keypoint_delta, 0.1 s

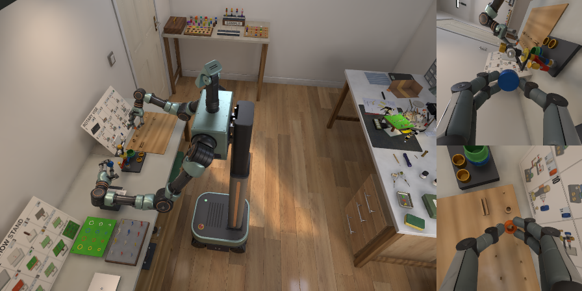R -568 1277 1296, -24 89 -39, -93 -10 35, 12, tips 0 -15 145, 12 14 146, -12 14 146. L -608 1178 888, -10 19 98, 27 95 -16, 28, tips 0 23 145, 12 -23 147, -12 -21 146. Base. Camera 1384, 0 75 66, 100 0 0

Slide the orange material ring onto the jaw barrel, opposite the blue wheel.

R507497496480460446502462436t500509497i500493498m500493498 L491524516532458509527491500t500489497i500510498m500506498 B500500500
